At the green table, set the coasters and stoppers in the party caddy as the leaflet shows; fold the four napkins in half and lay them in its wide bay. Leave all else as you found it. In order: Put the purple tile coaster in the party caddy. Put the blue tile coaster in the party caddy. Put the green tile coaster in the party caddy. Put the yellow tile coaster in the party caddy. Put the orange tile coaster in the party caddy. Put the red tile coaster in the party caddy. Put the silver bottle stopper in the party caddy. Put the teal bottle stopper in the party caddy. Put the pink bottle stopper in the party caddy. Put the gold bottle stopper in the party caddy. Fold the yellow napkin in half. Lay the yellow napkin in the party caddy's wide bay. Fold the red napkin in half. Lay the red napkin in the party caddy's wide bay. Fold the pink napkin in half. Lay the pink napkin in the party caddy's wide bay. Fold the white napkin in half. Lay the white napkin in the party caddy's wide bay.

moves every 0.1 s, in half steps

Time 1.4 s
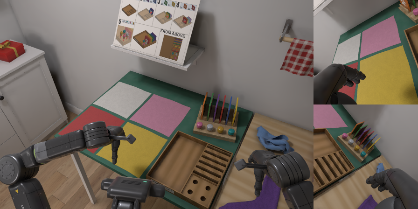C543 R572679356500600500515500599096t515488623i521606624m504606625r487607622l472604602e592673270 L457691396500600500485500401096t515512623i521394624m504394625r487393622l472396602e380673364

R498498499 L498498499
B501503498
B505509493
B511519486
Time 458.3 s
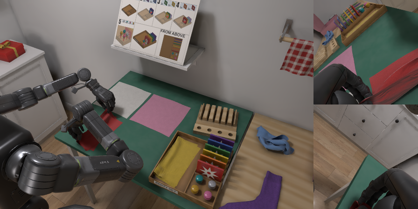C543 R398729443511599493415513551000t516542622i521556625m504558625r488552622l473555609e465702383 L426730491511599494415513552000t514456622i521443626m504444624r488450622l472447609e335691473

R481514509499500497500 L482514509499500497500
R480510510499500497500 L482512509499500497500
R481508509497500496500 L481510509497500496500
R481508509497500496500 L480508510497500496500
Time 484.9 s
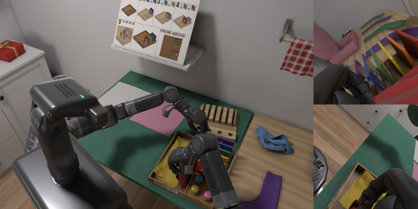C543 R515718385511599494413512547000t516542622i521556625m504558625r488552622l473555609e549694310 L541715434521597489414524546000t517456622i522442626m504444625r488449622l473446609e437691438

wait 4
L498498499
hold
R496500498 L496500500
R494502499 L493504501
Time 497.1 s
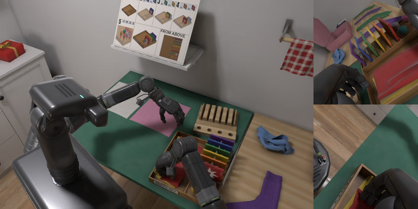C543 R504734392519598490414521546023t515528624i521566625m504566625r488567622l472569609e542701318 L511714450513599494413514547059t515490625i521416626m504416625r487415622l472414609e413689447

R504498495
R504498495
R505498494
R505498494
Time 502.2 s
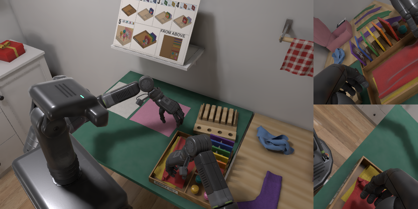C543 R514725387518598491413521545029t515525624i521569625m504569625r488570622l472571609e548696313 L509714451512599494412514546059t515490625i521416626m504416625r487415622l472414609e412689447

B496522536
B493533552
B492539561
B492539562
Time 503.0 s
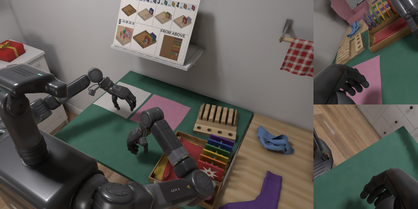C543 R474725418521598496405521521029t515525624i521569625m504569625r488570622l472571609e527696355 L453714478514599497403515521059t515490625i521416626m504416625r487415622l472414609e361689448

hold
hold
hold
hold
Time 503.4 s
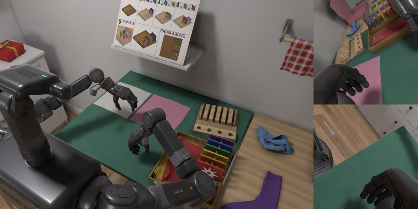C543 R476725417520598496405521521029t515525624i521569625m504569625r488570622l472571609e527696355 L454714477514599497403514522059t515490625i521416626m504416625r487415622l472414609e361689448

hold
hold
hold
hold
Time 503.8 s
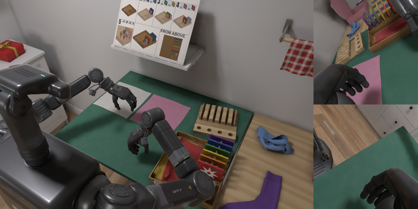C543 R475725417520598496405521521029t515525624i521569625m504569625r488570622l472571609e527696355 L454714477514599497403514522059t515490625i521416626m504416625r487415622l472414609e361689448

R504498502500502500500t500499500r500501500l500501500 L501498498
R506498507500508500500i500501500m500501500 L501500498501498503500i500501500m500501500r500501500
R512498517502514501500r500501500l500501500 L504504500500496504500
R519498525502520501500t500498500i500502500m500502500r500502500l500502500 L506508501502494505500t500499500l500501500
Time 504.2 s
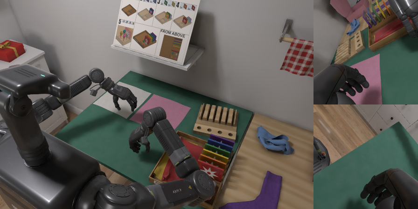C543 R477725420520598495406520528031t515524624i521570625m504570625r488571622l472572609e527696355 L454715478512599497403512520059t515490625i521416626m504416625r487416622l472414609e361688448

R525498532502526501500 L508510502501492507500t501495500i500501500m500501500
R528498535499530502500t500497500i500502500m500502500r500502500l500503500 L510510502501490507500t500499500i500502500m500502500r500501500l500501500
R529498538501530503500m500502500l500502500 L510510502500490509500t500497500i500503500l500501500
R530498540502532501500t501498500i500502500m500502500r500502500l500502500 L510512502502490510500t500491499i500506499m500504499r500502500l500501500
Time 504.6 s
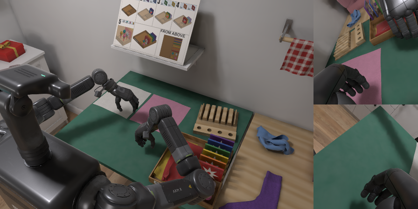C543 R483725428517598491414519547036t514521624i521572625m504572625r487573622l472575609e527695356 L456718478506600498401506513053t515487625i521419626m504418625r487417622l472415609e364688449

R530498540502532501500 L511510501503490508500t500498500i500501500m500501500
R530498539502530501500t500498500i500502500m500502500r500502500l500502500 L510510502501490507500m500501500r500502500l500501500
R530498539502530501500i500502500 L510512502500492509500t500505500
R530498539502532501500t500497500i500502500m500502500r500502500l500502500 L510512502500492509500t500502500i499500500l500502500
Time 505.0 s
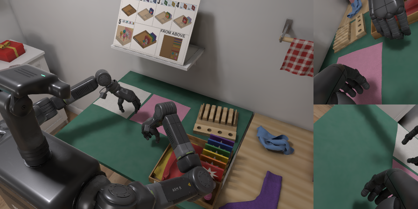C543 R489725436514598488426518565040t515519624i521575625m504574625r487575622l472577609e526694358 L458721479500600499400500507051t515486625i521419626m504420625r487419622l472417610e367688449

R529498538502532501500 L510512502502490510500i500501500r500501500
R529498538502530501500t500498500i500502500m500502500r500502500l500502500 L508512502503490508500i500500499r500502500
R529502538502528501500 L510512502501490507500t500495500i500502500m500502500
R530506540501530498500 L511516505500490509500t500499500l500501500
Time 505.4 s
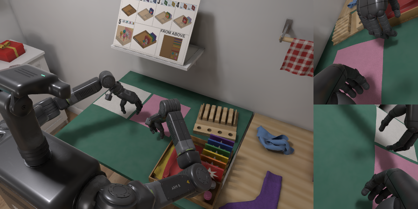C543 R495726445510598486442517580044t515517624i521577625m504576625r487577622l472579609e525693361 L460724480494600500400494499048t515484625i521421625m504421625r488420622l472418610e370688449

R524512538501526498500 L513520506500490509500t500495500i500503500
R522516537500522500500 L513522506500490509500t500500499i500501500r500501500l500501500
R522520537502520501500 L513524506501490507500t500501500m500501500
R522520537503520499500 L514524509501490507500t500501500i500501500r500502500l500501500
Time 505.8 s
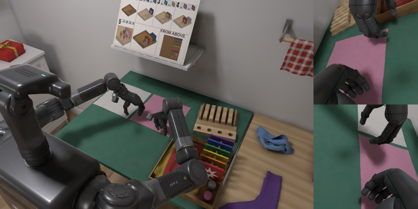C543 R500730453507598484456517588044t515517624i521577625m504577625r487577622l472579609e522693365 L462729482488599499401488492047t515484624i521422625m504422625r488421622l472419610e375688449

R521522536503520499500 L514526509499490506500i500501500m500501500
R520522534500518500500 L512524508499490506500l500501500
R517520526500514500500 L509522504499492506500m500501500
R512516517501510498500 L505518503500494504500
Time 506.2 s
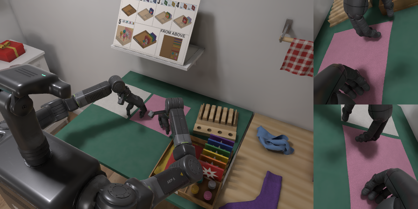C543 R504734459505598483467518593044t515517624i521577625m504577625r487577622l472579609e518692369 L464734484483599497402483486045t515484624i521423625m504423625r488422622l472420609e380689449

R506514507 L504516500
R501512503 L501514498
R500510500 L498510499
R499506497 L498506499
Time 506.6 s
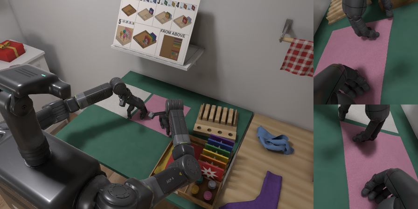C543 R504737461506598484468517593044t515517624i521576625m504577625r487577622l472579609e517693370 L465737484483599497403483485045t515484624i521423625m504423625r488422622l472420609e381690448

R499504497 L498504499
hold
L498504499
Ri500501501
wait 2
R499504493 L497504496i500498500
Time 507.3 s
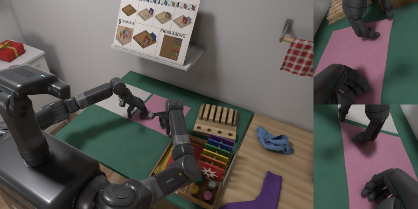C543 R504737461506599484468517593044t515517624i521575625m504577625r487577622l472579609e517693370 L465737484484599497402484485045t515484624i521424625m504424625r488422622l472420609e381690448

R498504490i500502500 L494504493
R493504486 L490504489m500499500
R489504481 L488504483
R484504477497500501500 L484504477i501500501
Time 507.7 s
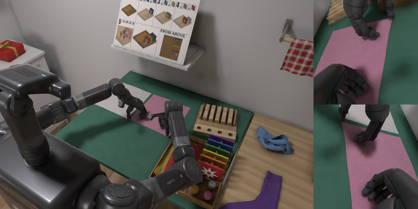C543 R503737459506599485468516593045t515517624i520578625m504577625r487577622l472579609e518694368 L464737483484599498402484485046t515484624i520421625m504423625r488422622l472420609e379690448

R483504474 L483504474
R486504474 L483506474i501502501
R485504475i502499500 L483506474i501504500
R485504475i502498500 L483506474i502505500
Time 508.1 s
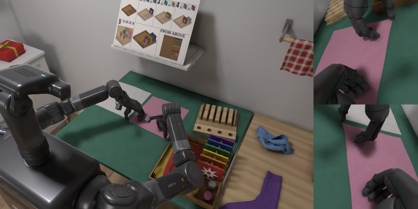C543 R500737455505599484469516594045t515517624i521579625m504577625r487577622l472579609e519696365 L461737479484599498402484485047t515484624i520420626m504423625r488422622l472420609e375692447

R485504475i502497500 L483506474i502505500
R486504474 L483506474i502505500
R484504473 L481506474i501505499
R483504474 L481506474
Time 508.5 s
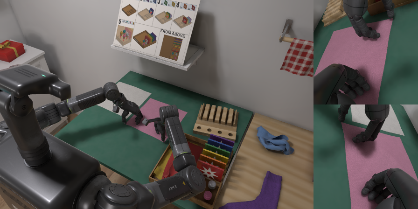C543 R497737451505599484469516594045t515517624i522577625m504577625r487577622l472579609e520698362 L458737474484599498402484485045t515484624i521423625m504423625r488422622l472420609e371693447

R485504475i500497500 L481506475
R485504475 L482504476i500503500
R486504474 L483504474m500501500
R484504473 L483504474e482498500
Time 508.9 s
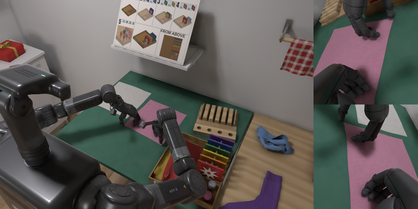C543 R495737447505599484469516594044t515517624i521577625m504577625r487577622l472579609e521700359 L456737470484599498402484485044t515484624i521426625m504422625r488422622l472420609e367694446

R483504474 L483504474i500501500
R485504475 L482504476i500500501
R485504475 L483504474i500499500
R485504475 L483504474
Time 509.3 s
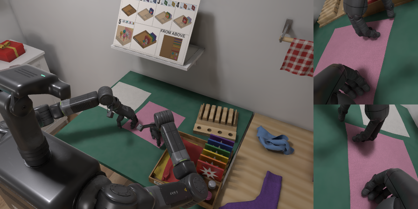C543 R492737443505599484469516594044t515517624i521576625m504577625r487577622l472579609e522701356 L453737466484599498402484485045t515484624i521424625m504423625r488422622l472420609e363694446

R485504475e506502487 L483506474i501500500
R487504476i501499501 L484504477
R488504479 L485504480
R491504482 L488506483
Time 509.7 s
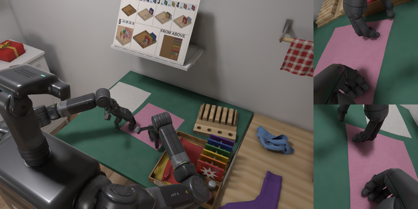C543 R490737439505599485469516594044t515517624i521577626m504577625r487577622l472579609e523702354 L450737463484599498402484485046t515484624i521422626m504423625r488422622l472420609e360694445

R492506485 L491506487
hold
Li501503500
Ri501498499
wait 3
L495506491i501504500
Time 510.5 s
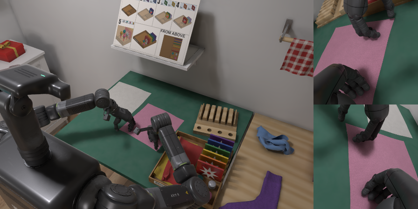C543 R489737439505599485469516594045t515517624i521577625m504577625r487577622l472579609e523702353 L450737462484599498402484485046t515484624i521422626m504423625r488422622l472420609e359694445

R495504491 L494508489
R494504489 L491508487
R493504486 L488508483
R492504485 L487508481
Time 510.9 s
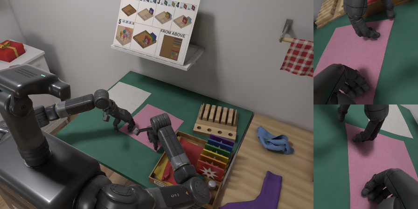C543 R489737438505599484469516594044t515517624i521576625m504577625r487577622l472579609e523702352 L449737461485599498402484485045t515484624i521423626m504423625r488422622l472420609e358695444

R489504481 L484508477
R487504481 L482508476
R488504479 L481508474
R488504479 L481508474i501504499
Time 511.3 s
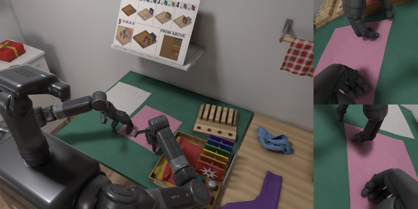C543 R487737435505599484469516594044t515517624i521576625m504577625r487577622l472579609e523703351 L447737458485599498402485485045t515484624i521423626m504423625r488422622l472420609e355695443

R488504479 L481508474
R487504481 L482508476
R485504480 L482508476i501502500
R487504481i500499501 L483506474
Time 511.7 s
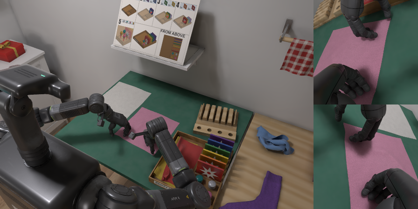C543 R484737432505599484469516594044t515517624i521576625m504577625r487577622l472579609e523704349 L444737454484599498402484485044t515484624i521425625m504423625r488422622l472420609e352695442

R486504478i500500501 L481506474
R486504478 L481506474i501501501
R487504476 L481508474i501501501
R488506479i501499500 L482508476
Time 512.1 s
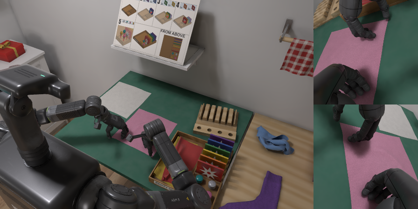C543 R482737429505599485469516594045t515517624i520577626m504577625r487577622l472579609e523705347 L442737450485599498402484485045t515484624i521424625m504423625r488422622l472420609e349695441

R488506479 L483508474i501501500
R486506478 L483508474i501502500
R488506479 L483510474
R489506481i502498499 L484508477
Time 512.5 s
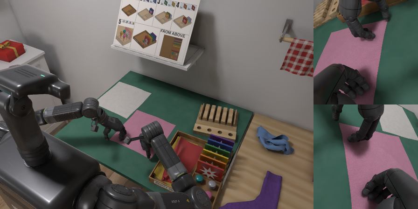C543 R480737426505599485469516594045t515517624i520578626m504577625r487577622l472579609e523706346 L439737447485599498402485484046t515484624i521422626m504423625r488422622l472420609e346695440

R492506485 L487508481
R493504488 L489510486i501504500
Ri501498500
hold
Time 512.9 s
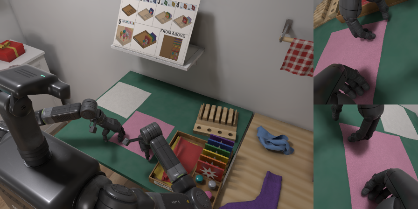C543 R479737425505599484469517594045t515517624i522577625m504577625r487577622l472579609e523706345 L438737445485599498402485484046t515484624i521422625m504423625r488422622l472420609e345695440

Li501505499
Li501506499
Ri500498501 L493508490
R497504492 L492508489i501506500
R496504489 L492508489
R493504486 L489508486
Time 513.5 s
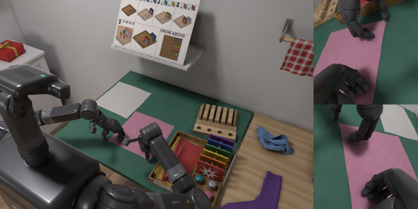C543 R479737424505599485469516594045t515517624i521577626m504577625r487577622l472579609e523706345 L438737445485599498402485485045t515484624i521423625m504423625r488422622l472420609e344695440

R489506481i501498500 L486508482
R486506478 L484508477i501505500
R486504474 L483508474
R486504474 L481508474
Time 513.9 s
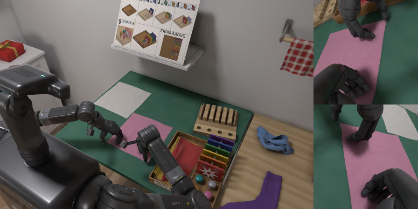C543 R477737421505599484469516594044t515517624i521576626m504577625r487577622l472579609e523707343 L436737441485599498402485485044t515484624i521424625m504423625r488422622l472420609e342695439

R485504475 L481508474
R485504475 L483508474
R487504476 L483508474
R487504476 L483508474i502503500
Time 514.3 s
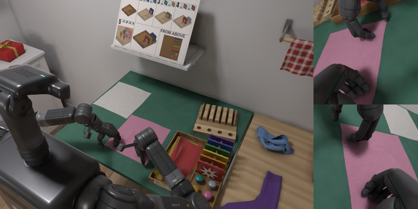C543 R474737417505599485469516594044t515517624i521576626m504577625r487577622l472579609e523708341 L433737438485599498402485485044t515484624i521425625m504423625r488422622l472420609e340695438

R487504476 L483508474
R486504474i501499499 L483508474i501502501
R486504474 L483508474i501501501
R485504475 L481508474
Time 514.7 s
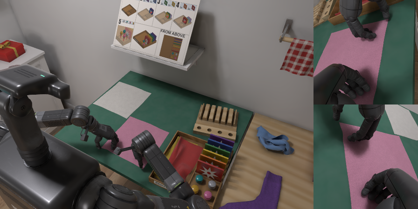C543 R472737413505599484469517594044t515517624i522576625m504577625r487577622l472579609e523709339 L431737434485599498402485485045t515484624i521424626m504423625r488422622l472420609e338694437

R487504476 L482508472
R486504478 L483510474i501502500
R490502480 L486510478
R492502483i500500501m501500501 L489510481
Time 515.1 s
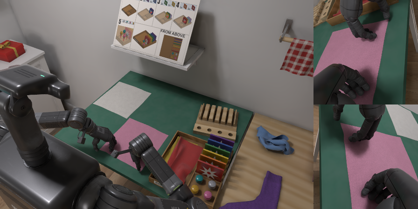C543 R470737410505599484469517593044t515517624i522576625m504577625r487577622l472579609e523710338 L429737431485599498402485484046t515484624i521422626m504423625r488422622l472420609e335694436

R494504489 L490510484i502504499
R497504492i499500501
hold
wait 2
R498502495i501499500 L494504493i501504500
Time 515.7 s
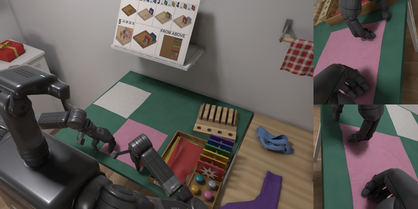C543 R469737409505599485469516594045t515517624i520577626m504577626r487577622l472579609e523710337 L429737430485599498402485485045t515484624i521423625m504423625r488422622l472420609e335694435

R498498495t500498500i501501500m500502500r500502500l501502500 L494500493t500501500i501502500m500498500r500499500l500499500
R498494495500498500500 L496494494500504504500
R498488495502494501500t500498500i501502499r500502500l500502500 L498488495499506502500t500503500i500499500m500497500r500497500l500498500
R498488495504488502500t500494500i500506499m500505499r500505500l500504500 L504488497499512497500t500506500i499494500m500495500r500494500l500495500
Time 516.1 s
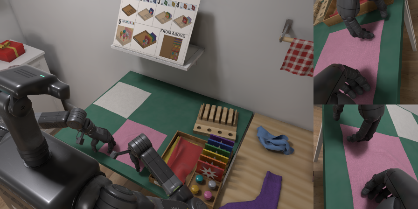C543 R469736409505599485467516593048t515516624i521578625m504579626r487579622l473581609e523710337 L428736429483599498402483487047t515485624i522424625m504421625r488421622l472419610e335694436

R498490495505480503500t500498500i500503500m500502499r500502500l500502500 L505490498501520494500t500502500i499496500m500498500r500498500l500498500
R496496494507474503500t500493500i500507500m500506499r500507500l500506500 L505494498500526491500t500506500i499492500m500494500r500494500l501494500
R495498491508472506500t500498500i500502500m500502500r500502500l500502500 L506496496501528489500t500502500i499497500m500498500r500499500l501499500
R493500490508470506500t500493500i500506500m500507500r500507500l501504500 L508498497501528489500t500507500i500492500m500493500r500493500l501497500
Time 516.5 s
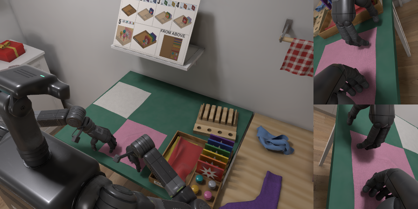C543 R468735408505599490451511587059t515510624i521584625m504584625r487585622l472587609e526708335 L429735429489599500401489503059t515490624i521417625m504416625r487416622l473413610e334692436

R493500490508472506500t500498500i500501500m500502500r500501500l500501500 L506498496500528491500t500502500i500498500m500499500r500498500
R496504494507480503500t500493500i500506500m500507500r500506500l500505499 L505502498499522493500t500507500i500493500m500494500r500493500l500495499
R497506496505488503500t500490500i500510500m500510500r500510500l499509497 L504508497500514496500t500510500i500490500m500490500r500490500l499490496
R499510497502494501500t500488500i500512500m500512500r500512500l500511496 L502512496499506497500t500512500i500488500m500488500r500488500l500491497
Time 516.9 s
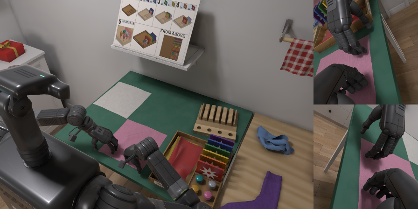C543 R467736407503600496438505579074t514503624i521591625m504591625r487591622l472593608e527707332 L431736429494600501402494519073t515497625i521408625m504409625r487408622l473409609e333691436

R501510498l500507497 L501512498l499492497
R501510498 L500512500l500495498
R501508498 L500510500
R500506500
